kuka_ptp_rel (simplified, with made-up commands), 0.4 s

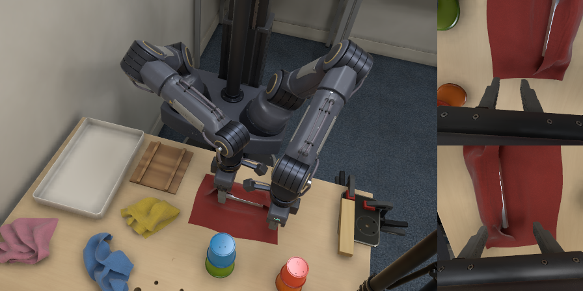R joints -21 59 39 72 -44 81 -25, 442 116 77, -6 0 -100, 100 2 -6, 74. L joints 10 30 12 87 -28 70 -77, 495 269 77, -6 0 -100, -100 -2 6, 34. Torso joints 325. Base. Camera 1049 234 988, -63 -16 -76, -31 95 6

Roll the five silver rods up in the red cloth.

R: PTP_REL {A1 -4.21, A2 1.45, A3 -0.68, A4 2.64, A5 -1.00, A6 -3.69, A7 5.25}
L: PTP_REL {A1 0.96, A2 0.26, A3 -0.62, A4 -0.66, A5 -0.63, A6 -1.85, A7 -0.50}
